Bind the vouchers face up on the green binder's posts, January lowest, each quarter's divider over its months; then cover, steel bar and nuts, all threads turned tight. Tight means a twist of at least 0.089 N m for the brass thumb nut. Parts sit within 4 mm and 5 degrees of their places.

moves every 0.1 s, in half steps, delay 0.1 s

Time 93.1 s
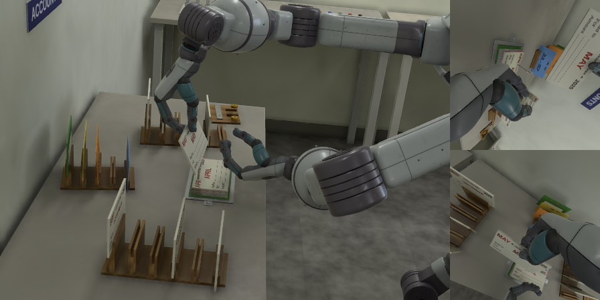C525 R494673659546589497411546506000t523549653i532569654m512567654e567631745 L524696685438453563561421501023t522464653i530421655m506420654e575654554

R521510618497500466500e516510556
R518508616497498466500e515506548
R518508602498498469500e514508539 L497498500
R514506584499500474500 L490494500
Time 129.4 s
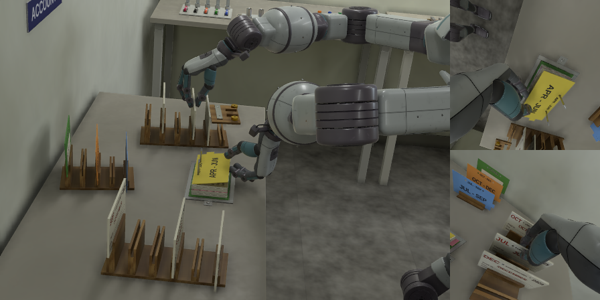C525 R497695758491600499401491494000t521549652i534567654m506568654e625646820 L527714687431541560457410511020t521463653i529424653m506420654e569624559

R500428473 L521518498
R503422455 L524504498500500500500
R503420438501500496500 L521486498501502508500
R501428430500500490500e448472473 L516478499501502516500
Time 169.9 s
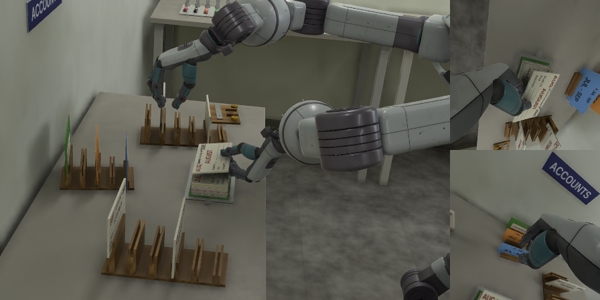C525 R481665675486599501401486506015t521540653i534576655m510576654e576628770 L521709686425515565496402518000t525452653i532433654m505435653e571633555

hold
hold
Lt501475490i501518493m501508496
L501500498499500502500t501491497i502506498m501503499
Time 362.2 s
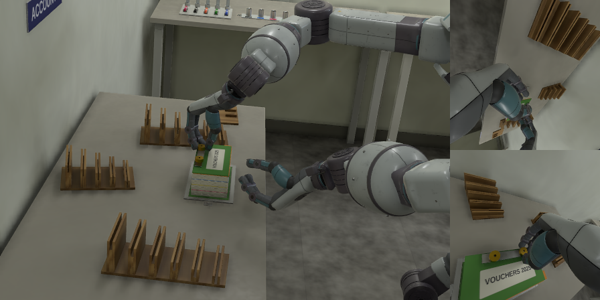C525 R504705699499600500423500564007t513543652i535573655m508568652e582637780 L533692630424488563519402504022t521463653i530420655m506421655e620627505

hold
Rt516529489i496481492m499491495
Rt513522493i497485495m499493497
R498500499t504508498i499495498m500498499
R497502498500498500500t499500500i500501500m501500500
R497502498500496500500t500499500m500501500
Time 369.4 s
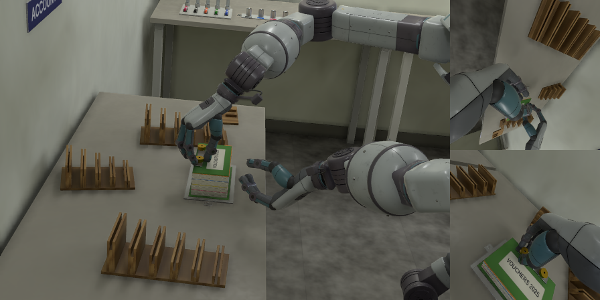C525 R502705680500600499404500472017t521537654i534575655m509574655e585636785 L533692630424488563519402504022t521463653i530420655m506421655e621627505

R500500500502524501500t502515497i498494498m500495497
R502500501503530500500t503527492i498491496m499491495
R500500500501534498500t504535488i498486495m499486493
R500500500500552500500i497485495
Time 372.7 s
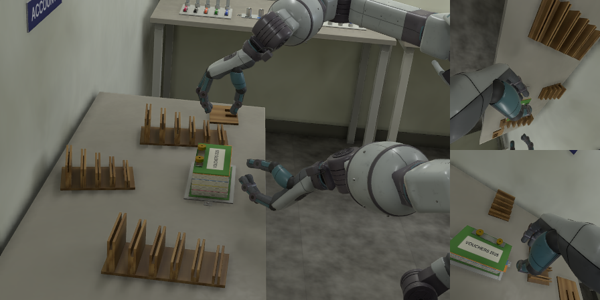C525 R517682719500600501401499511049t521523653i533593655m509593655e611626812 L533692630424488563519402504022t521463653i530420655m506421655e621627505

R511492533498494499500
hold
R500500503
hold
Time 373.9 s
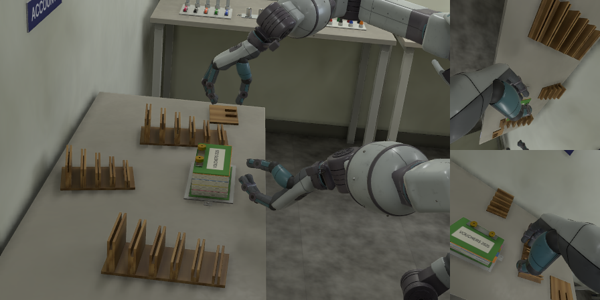C525 R519680725500600500400500507049t521523653i533593655m509593655e616626815 L533692630424488563519402504022t521463653i530420655m506421655e621627505

hold
hold
hold
hold
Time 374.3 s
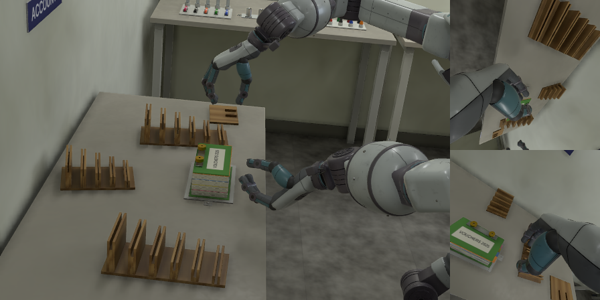C525 R519680725500600500400500507049t521523653i533593655m509593655e616626815 L533692630424488563519402504022t521463653i530420655m506421655e621627505

done
